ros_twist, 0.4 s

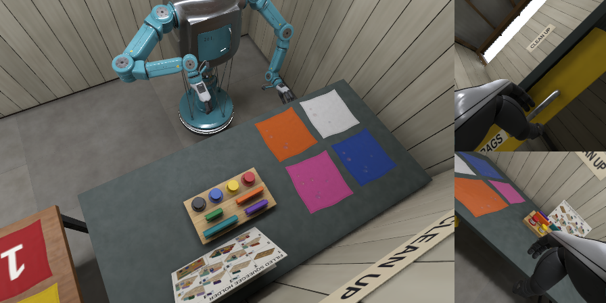R 449 -217 974, 0 0 -100, 100 0 0, 64, tips 15 8 125, 21 87 125, 4 87 125. L 509 335 713, 82 1 -57, -57 0 -82, 38, tips 15 -20 124, 21 -73 125, 4 -73 125. Base. Camera 1116 -522 2016, -34 24 -91, 48 88 6

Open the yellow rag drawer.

right_twist: {linear: {x: 0.000, y: 0.000, z: 0.000}, angular: {x: 0.00, y: 0.00, z: 0.00}}
right_gripper: {position: 0.064}
right_thumb: {thumb_x: 0.000, thumb_y: 0.000, thumb_z: 0.000}
right_index: {index_x: 0.000, index_y: 0.000, index_z: 0.000}
right_middle: {middle_x: 0.000, middle_y: 0.000, middle_z: 0.000}
left_twist: {linear: {x: 0.000, y: 0.000, z: 0.000}, angular: {x: 0.00, y: 0.00, z: 0.00}}
left_gripper: {position: 0.027}
left_thumb: {thumb_x: 0.000, thumb_y: -0.013, thumb_z: 0.000}
left_index: {index_x: 0.000, index_y: 0.012, index_z: 0.000}
left_middle: {middle_x: 0.000, middle_y: 0.014, middle_z: 0.000}
cmd_vel: {linear: {x: 0.000, y: 0.000}, angular: {z: 0.000}}
